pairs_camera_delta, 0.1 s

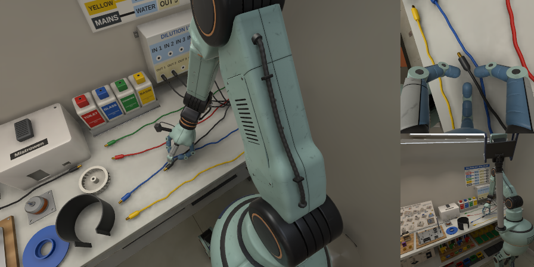R -99 91 723, -37 80 48, 30 -39 87, 27, tips 0 -22 133, 19 11 133, -19 11 133. Base. Head -32 58. Camera 695, 0 -53 -85

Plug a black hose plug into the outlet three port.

position x=-7 y=+3 z=-3 rotation rx=+6.0 ry=-7.7 rz=-7.6 thumb thumb_x=+0 thumb_y=-1 thumb_z=+0 index index_x=+0 index_y=+0 index_z=-1 middle middle_x=+0 middle_y=+0 middle_z=+0 | base forward=+0 left=+0 turn_left=+0.0
